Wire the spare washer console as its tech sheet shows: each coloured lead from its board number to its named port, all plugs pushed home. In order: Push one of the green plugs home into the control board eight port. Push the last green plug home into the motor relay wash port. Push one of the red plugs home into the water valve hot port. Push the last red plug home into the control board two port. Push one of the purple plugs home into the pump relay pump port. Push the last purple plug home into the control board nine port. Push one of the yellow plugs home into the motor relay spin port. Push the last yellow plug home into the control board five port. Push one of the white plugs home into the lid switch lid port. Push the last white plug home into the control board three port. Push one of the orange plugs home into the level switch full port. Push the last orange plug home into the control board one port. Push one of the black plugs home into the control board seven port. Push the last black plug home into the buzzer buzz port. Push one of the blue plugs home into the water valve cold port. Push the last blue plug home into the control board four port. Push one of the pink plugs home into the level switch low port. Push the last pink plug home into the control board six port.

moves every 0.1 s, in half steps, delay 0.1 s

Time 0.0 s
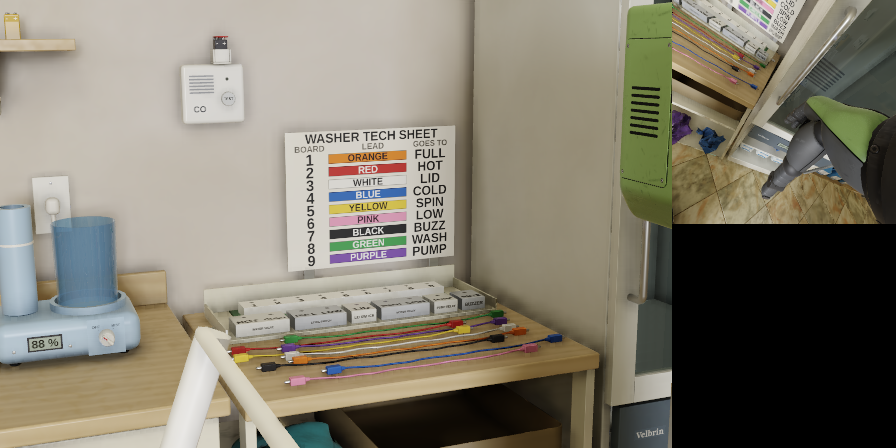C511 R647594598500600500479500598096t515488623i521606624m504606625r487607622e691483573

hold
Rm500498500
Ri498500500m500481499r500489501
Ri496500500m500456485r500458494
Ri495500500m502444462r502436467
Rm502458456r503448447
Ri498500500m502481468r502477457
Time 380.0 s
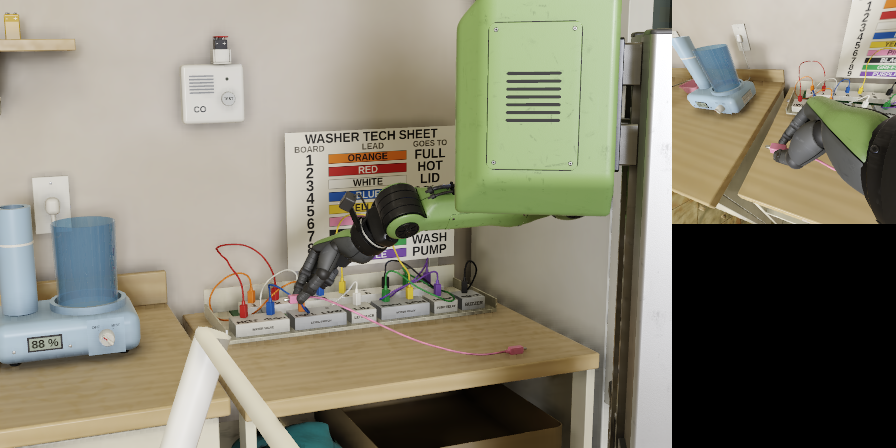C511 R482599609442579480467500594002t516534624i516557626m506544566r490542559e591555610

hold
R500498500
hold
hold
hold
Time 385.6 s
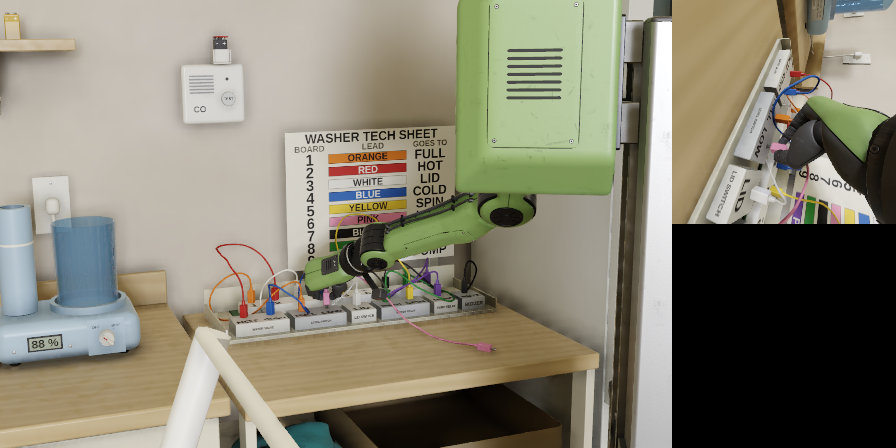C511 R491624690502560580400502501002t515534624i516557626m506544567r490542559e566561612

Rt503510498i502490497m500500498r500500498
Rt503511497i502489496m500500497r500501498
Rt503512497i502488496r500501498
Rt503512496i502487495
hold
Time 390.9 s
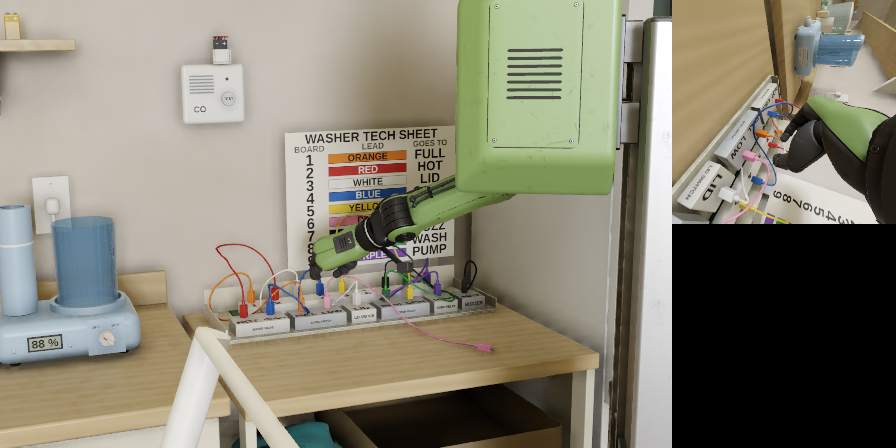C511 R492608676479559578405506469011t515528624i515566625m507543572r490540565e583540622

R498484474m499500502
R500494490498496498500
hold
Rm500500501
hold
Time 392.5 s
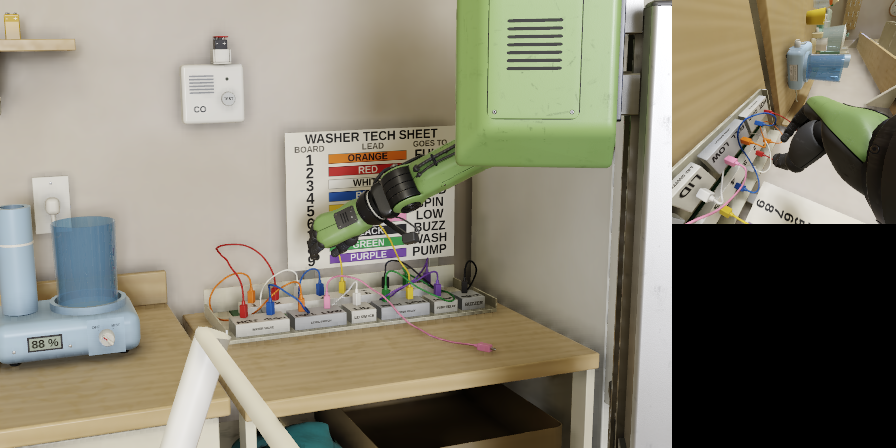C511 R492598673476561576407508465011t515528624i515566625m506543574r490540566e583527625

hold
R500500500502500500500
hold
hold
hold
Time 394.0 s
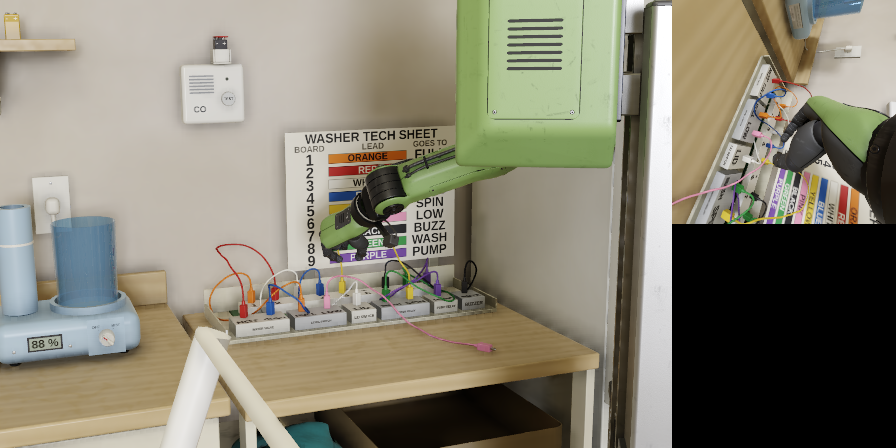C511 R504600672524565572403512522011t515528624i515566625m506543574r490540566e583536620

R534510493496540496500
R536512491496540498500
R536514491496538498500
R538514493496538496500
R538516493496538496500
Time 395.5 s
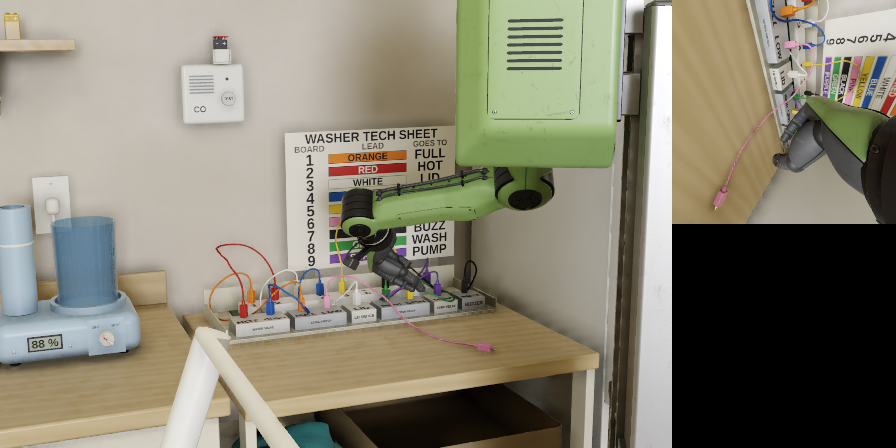C511 R534613662577564507471525592011t515528624i515566625m506543574r490540566e571554610

R536518485500538492500
R536518481500538492500
R536516481502538490500
R534516481502538490500
R534516481502538490500
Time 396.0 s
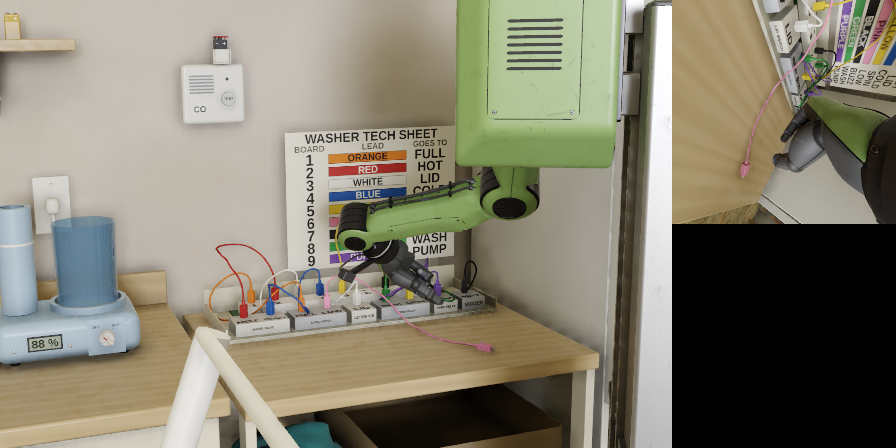C511 R544618656579558480506525597011t515528624i515566625m506543574r490540566e564558608

R532516480504538490500
R532516478504536488500
R534514475504536488500
R532514476506536486500
R532514474508536486500
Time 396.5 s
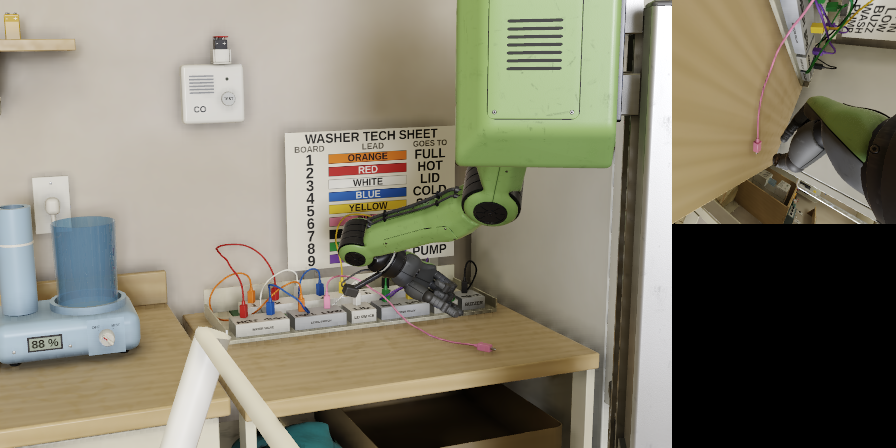C511 R552622650574551456540519590011t515528624i515566625m506543574r490540566e557559606

R532514472508534486500
R530518472514530488500
R526524474522522492500
R516526480522512500500
R506522488518502504500
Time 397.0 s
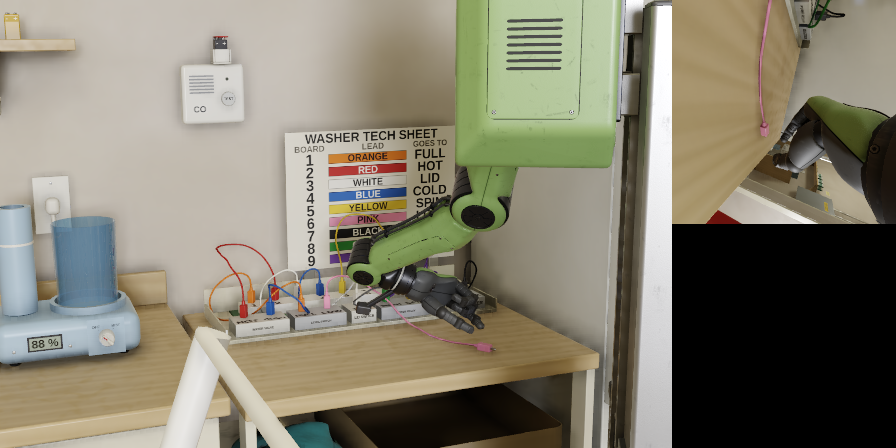C511 R558627643567552447561503580011t515528624i515566625m506543574r490540566e555561604

R502512496512500504500
hold
hold
hold
hold
hold
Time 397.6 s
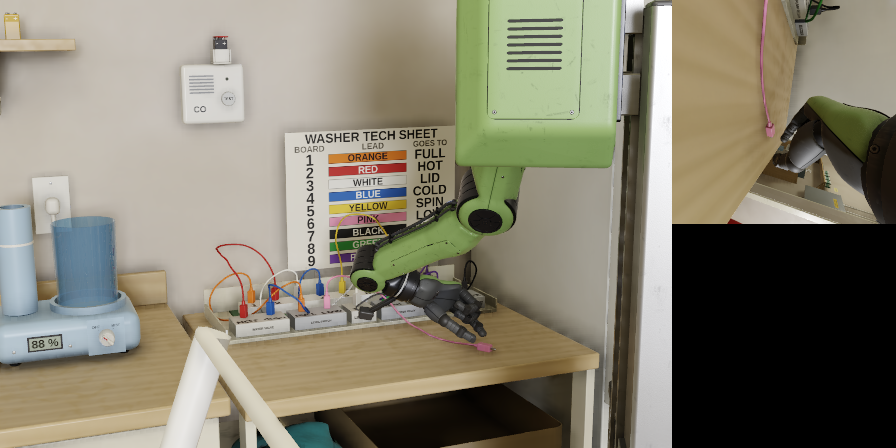C511 R558629642566556450560500580011t515528624i515566625m506543574r490540566e556562603

hold
R502504506500504500500
R506510514500508500500
R512516522502508504500
R514520528504504506500
R514522526506500508500
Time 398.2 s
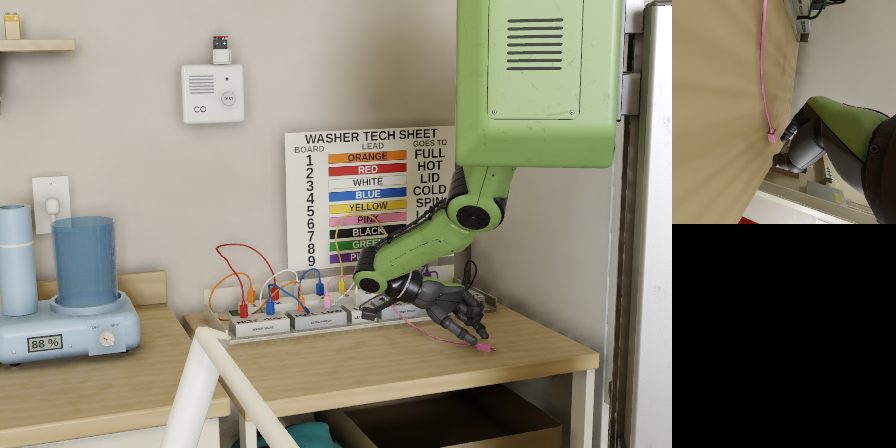C511 R560632646563558447564500577011t515528624i515566625m506543574r490540566e551560605

R512522518508498508500
R508518510506498506500
R504512504504500504500
hold
hold
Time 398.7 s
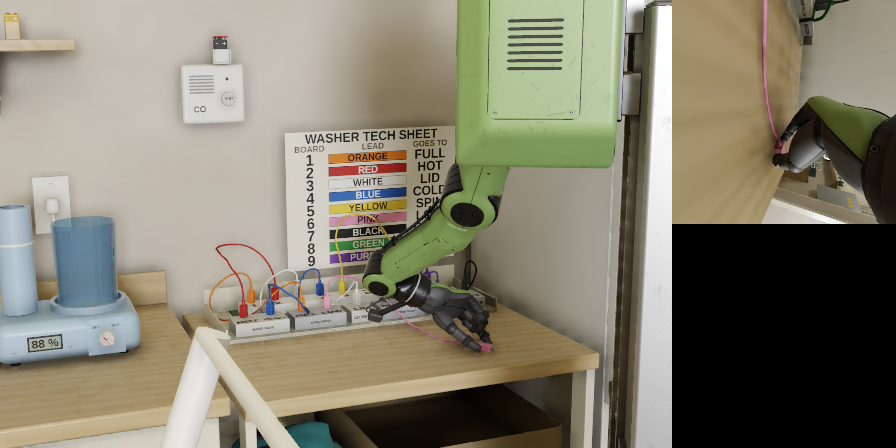C511 R562636649560562450564500577011t515528624i515566625m506543574r490540566e550560605

hold
Rt500505500i500495500
hold
Rt500505500i500495500
Rt501505500i501495500
Ri501495500
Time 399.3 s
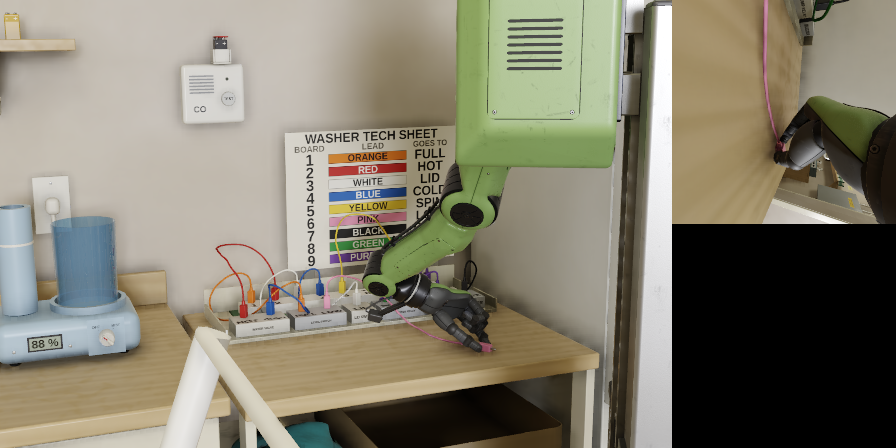C511 R562636649560562450564500577004t515533624i515561626m506543574r490540566e550560605

Rt500505500i501494500
Rt500502499i500496499
Rt500507498i501492497m500500498r500500499
Rt501510496i502489496m500500497r500500497
Rt501507498i501494498
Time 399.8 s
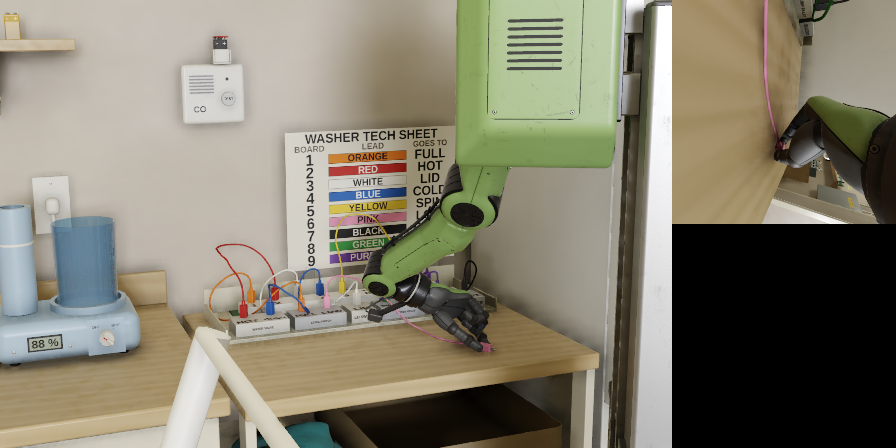C511 R562636649560562450564500577001t515535625i516559626m506543574r490540565e550560605

Rt501505498i501496498m500500497r500500497
Rm500500497r500500497
Rm500500497
Rm500500497r500501498
hold
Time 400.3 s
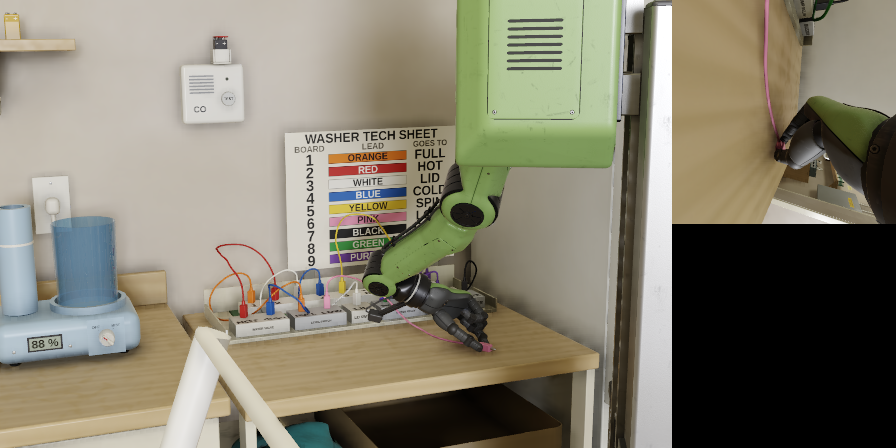C511 R562636649560562450564500577001t515535624i516559625m506544568r490541560e550560605

hold
R498496500
R496478504498502496500
R492450510494502492500
R480430526500504492500
R465422543514504500500
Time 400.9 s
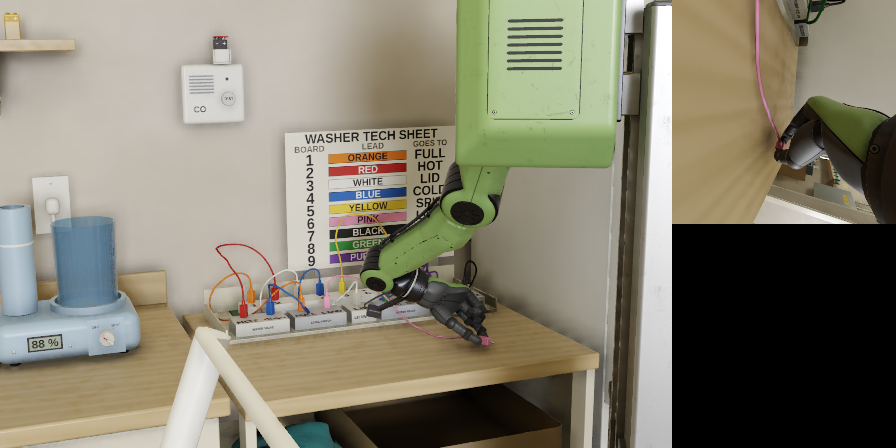C511 R561630650562559448564499577001t515535624i516559625m506544568r490541560e551558607

R453422555526504506500m500500499
R449428559532504512500
R451434559536506513500
R455438559536506515500
R457440559534506517500
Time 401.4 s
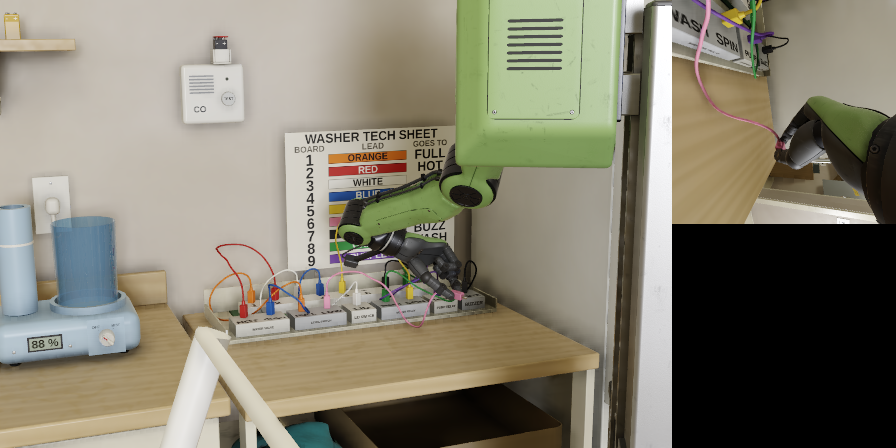C511 R548612665555575463568485571001t515535624i516559625m506544567r490541560e551551615

R459442559534506517500
R461446559534508519500
R465450559532508520500
R465452557532506522500
R467452559532506522500
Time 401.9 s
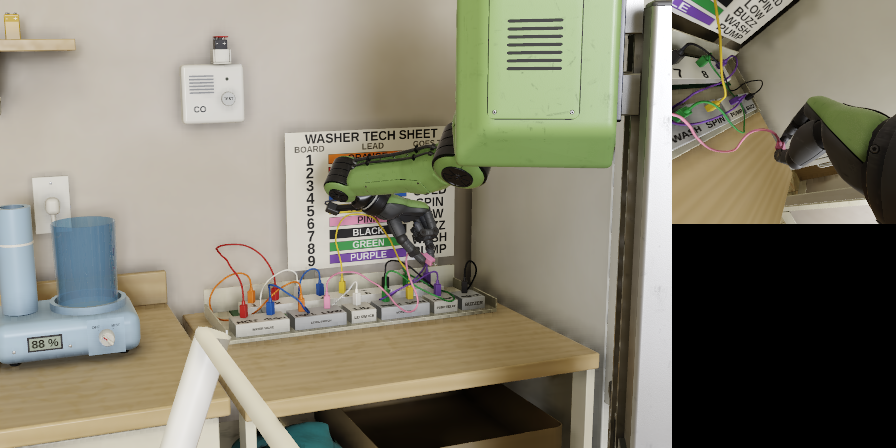C511 R538599682539591485576477561001t515535624i516559625m506544567r490541560e549544620

R469456556532506524500
R471458556530506524500
R471460554530506524500
R471460554530506524500
R473462554530504526500
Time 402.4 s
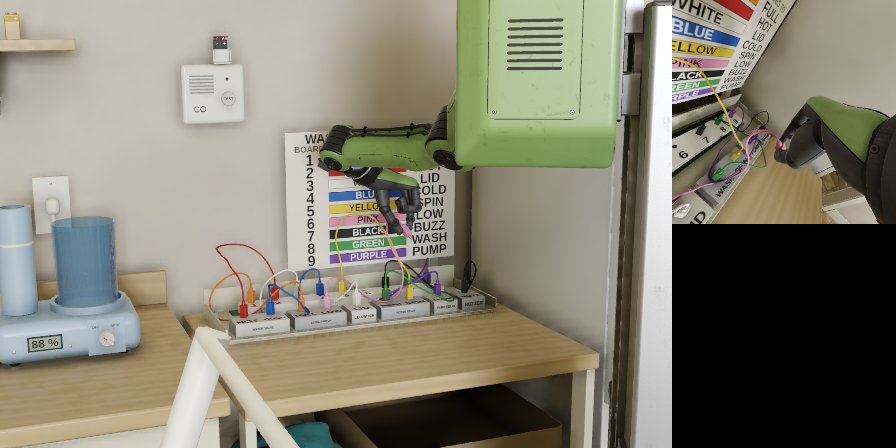C511 R529588697519598510584478550001t515535624i516559625m506544567r490541560e547537624

R475462554530504526500
R475462552530504526500
R475462550528504526500
R475462548528502528500
R477462548528502528500
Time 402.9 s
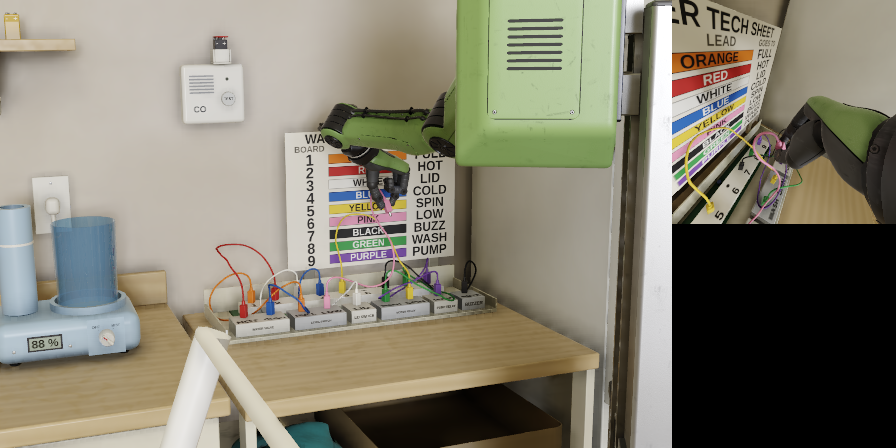C511 R522578712498594535590487542001t515535624i516559625m506544567r490541560e546533626

R479462546528502528500
R479462546528502528500
R481466540524502526500
R486472530518500522500
R492482518512500514500e502496502
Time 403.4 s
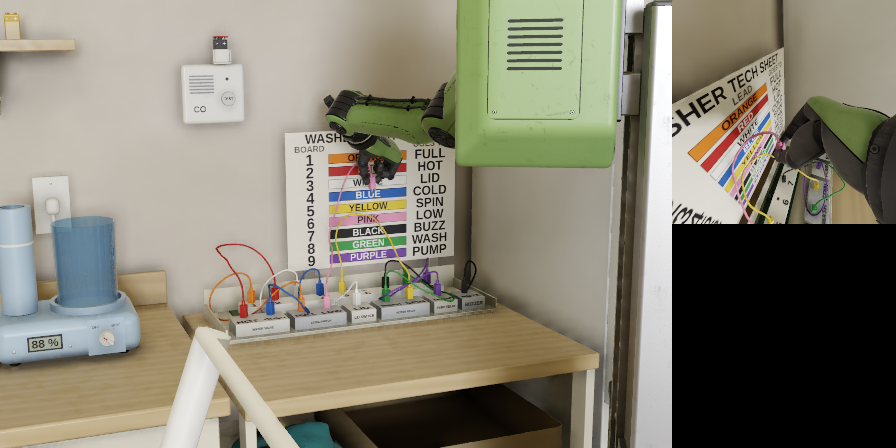C511 R515568724478580555592499539001t515535624i516559625m506544567r490541560e546529628

R496492506
R498500500
hold
hold
hold
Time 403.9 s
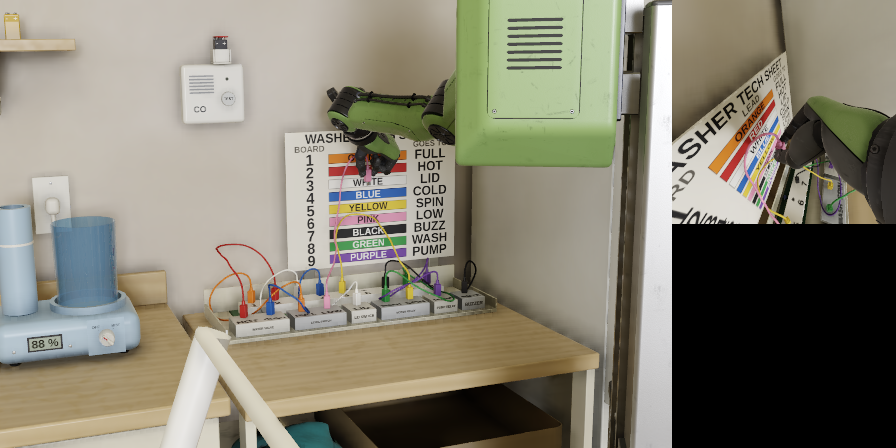C511 R515566726474577558592501539001t515535624i516559625m506544567r490541560e547529628

hold
R500502498500500500500
R500502498
R500500498
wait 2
R502502500
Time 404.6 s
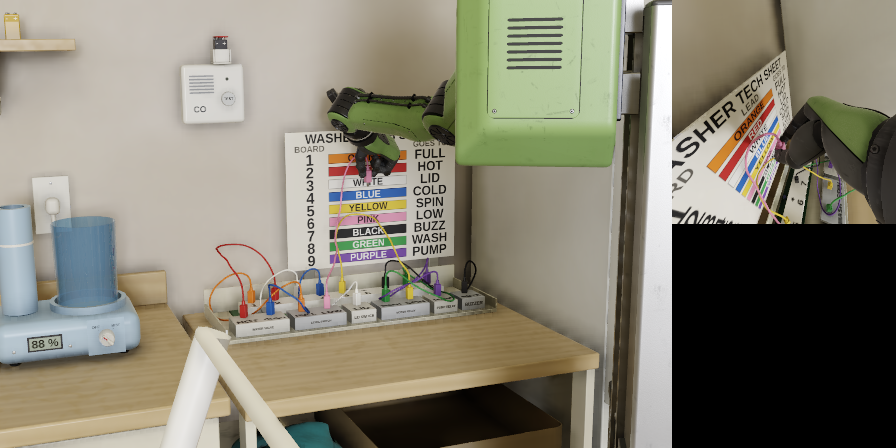C511 R515567726475577558592501539001t515535624i516559625m506544567r490541560e547529628

R500512500e500514500
R500528498e500530500
R498544498e500542500
R500554500e500546498
R500550500e500546500
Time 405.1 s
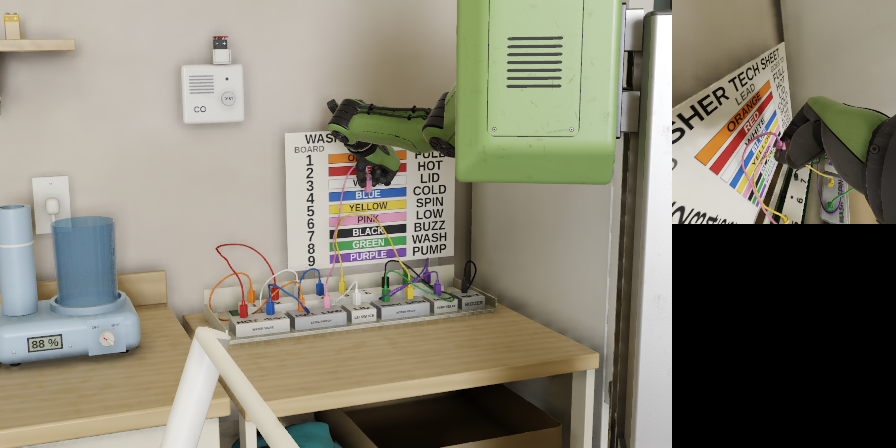C511 R515575726474577558592501539001t515535624i516559625m506544567r490541560e547537628

R500544500e500544500
R500540500e500544500
R500544500e500546500
R500544500e500546500
R498546500e500546500
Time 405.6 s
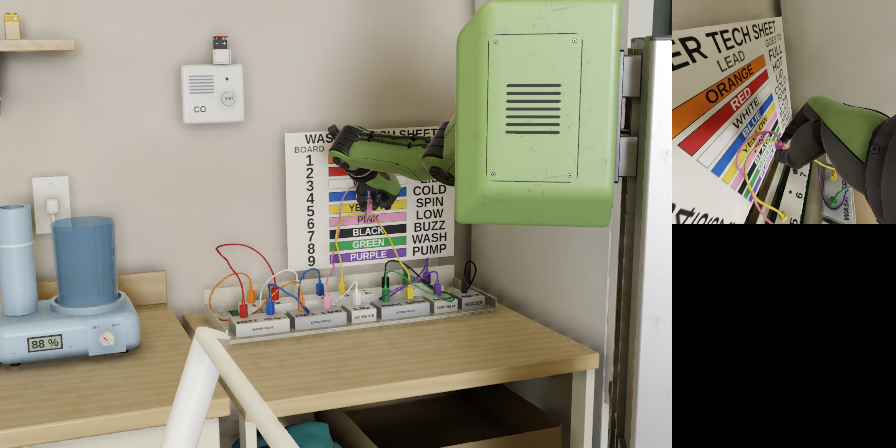C511 R515587726474577558592501539001t515535624i516559625m506544567r490541560e547549628

R500546500e500546500
R500542498e500546500
R500534498e502542502
R500518500e500528502
R500506500
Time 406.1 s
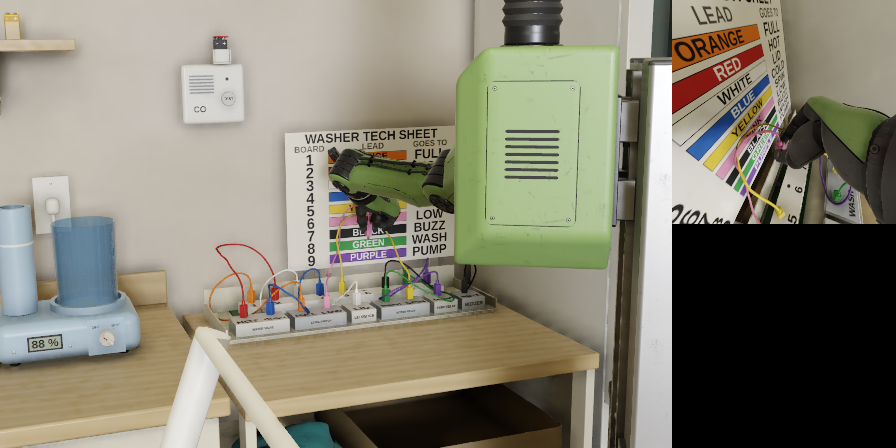C511 R515597726475577558592501539001t515535624i516559625m506544567r490541560e547559628

R500498498500500500500t502505499i500495499
hold
R500502498
R500502500
hold
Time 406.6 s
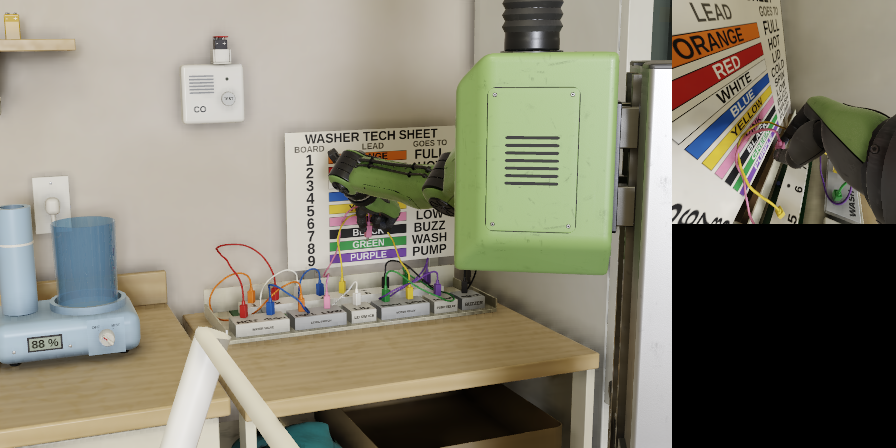C511 R515596726475577558592501538001t516535624i516559626m506544567r490541560e547559628

hold
R502520500500496498500
R502544500500492498500
R502572502500486498500
R504586502500482498500
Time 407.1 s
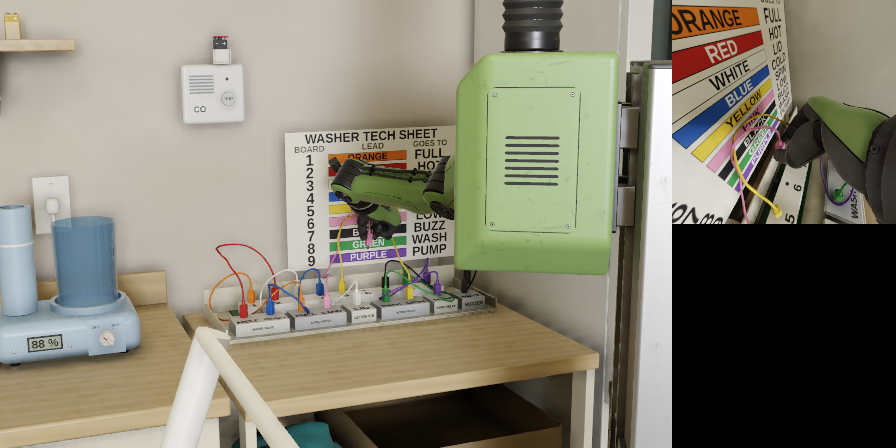C511 R515604726472577557590500543001t516535624i516559626m506544567r490541560e547562627

R504582500500482500500t500505499
R504560498502484500500
R500532498
hold
R500500500500500500500
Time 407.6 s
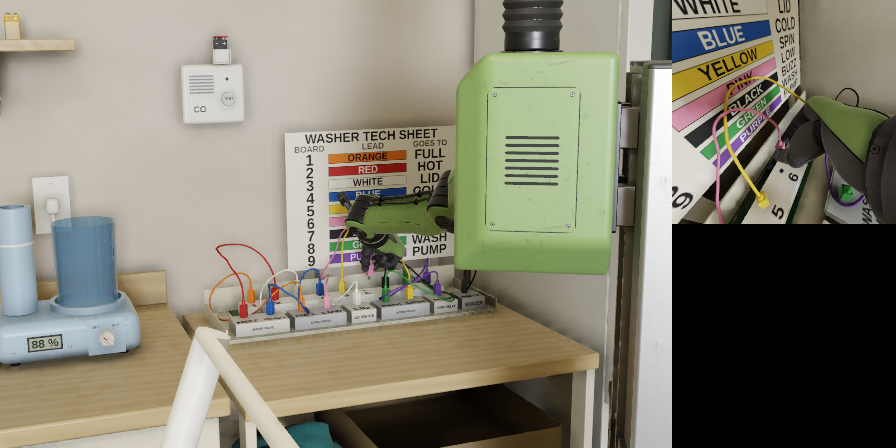C511 R515618726466577554585500553001t516535624i516559626m506544567r490541560e548566624

hold
R500498500
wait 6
R498498500
hold
hold
R500500500
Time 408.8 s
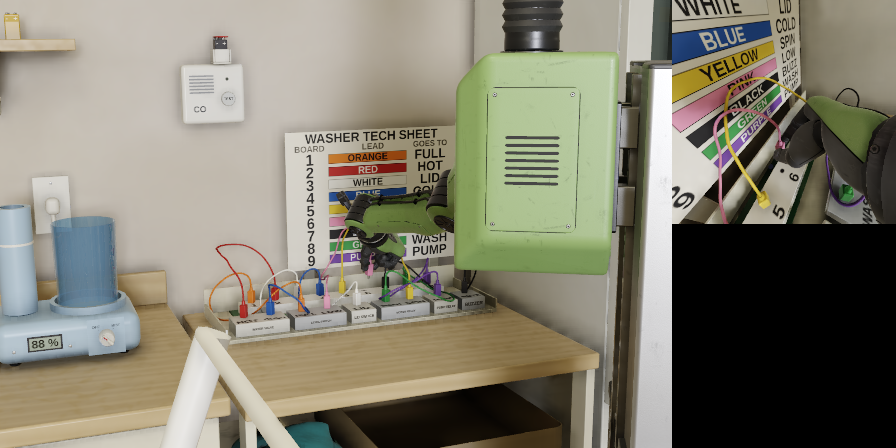C511 R515617726466577554585500553001t516535624i516559626m506544567r490541560e548566625

R498502500498498498500
R490508496494492492500
R484516492490484486500
R484522490492484488500
R488522492496490494500
R494520494498494498500
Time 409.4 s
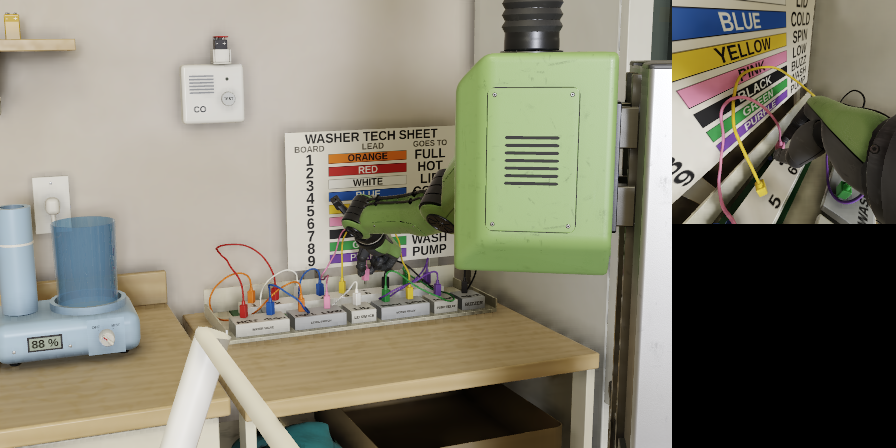C511 R513621724467582546579497561001t516535624i516559626m506544567r490541560e545566624

R498514498500496500500
R500510500
R502508500500498500500
R502508500500498500500t499506498i501493498r500501499
Rt499507498i501491498m500501499
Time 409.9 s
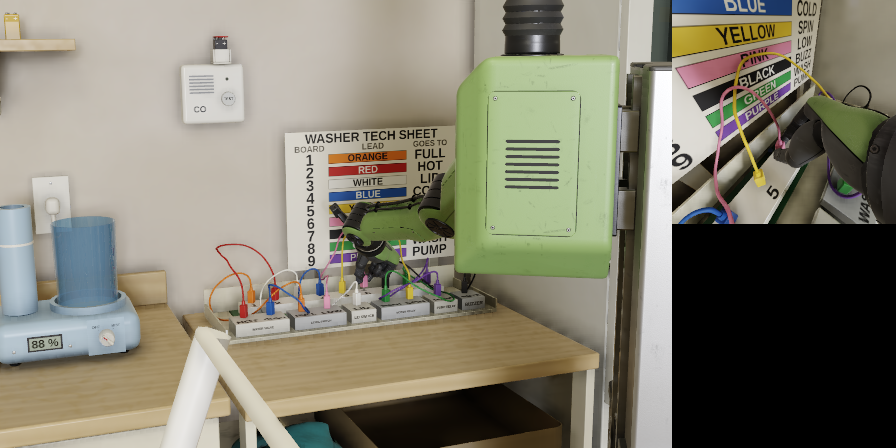C511 R512624724466583545577497563001t516535624i516559626m506544567r490541560e545568624

Rt499508497i501490497m500501498r500501498
Rt500509497i502489496m500501498r500501497
Rt500514495i503485494r500500498
R500508496t502524490i505476489
R500510494t503533484i506468483
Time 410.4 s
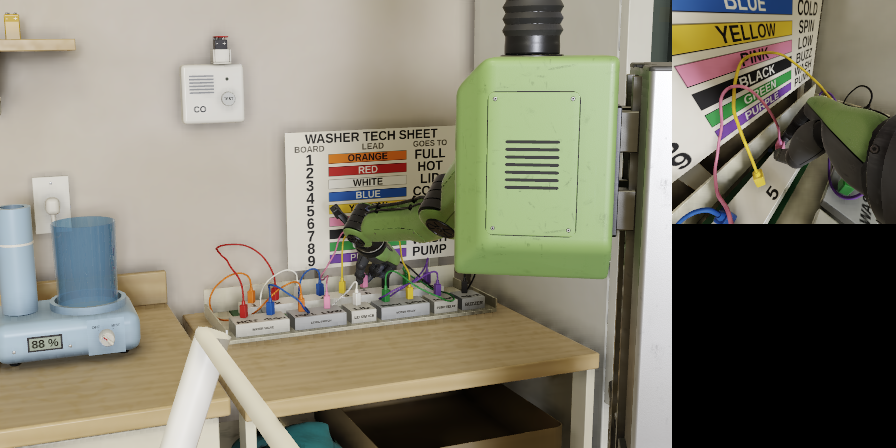C511 R512624724466582545577497563001t516535624i516558625m506545565r490543557e545568624

R500514494498498500500t503533484m500500499
R500516494r500501499
hold
Rm500500499
hold
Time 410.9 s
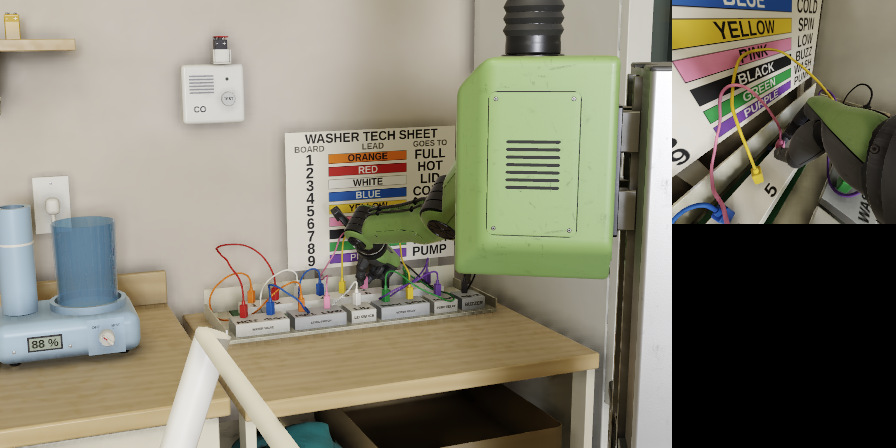C511 R512625723466582545577497564000t517537624i517558625m506545563r490543556e545569623

hold
R500516496498498500500
R500522494498496500500
R500524494498496500500
R500526494
R498526498496494500500
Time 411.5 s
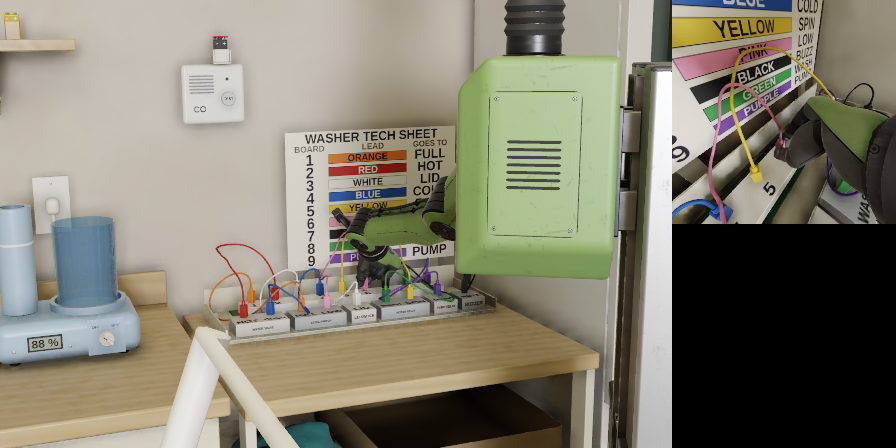C511 R512625723464582546576496565000t517537624i517558625m506545563r490543556e546569623

R494524502496492500500
R496522500496496498500
R498516494498502498500
hold
hold
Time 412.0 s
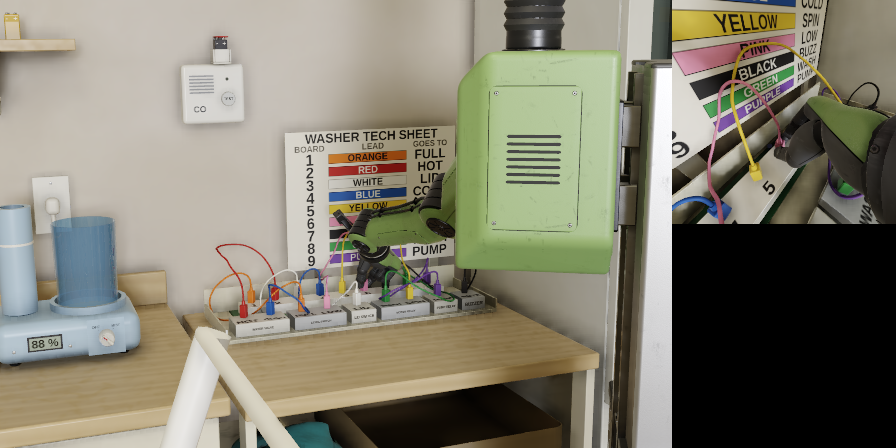C511 R512626724463582544574497567000t517538623i517559625m506545563r490543556e545568623

hold
R498510498t501524490i504474488
R498504502498502498500t500508497i501491497
R498500504t500499500i500501500
R500496504498504500500t500498500i500502500
R504488496498512498500t501498500i500503500
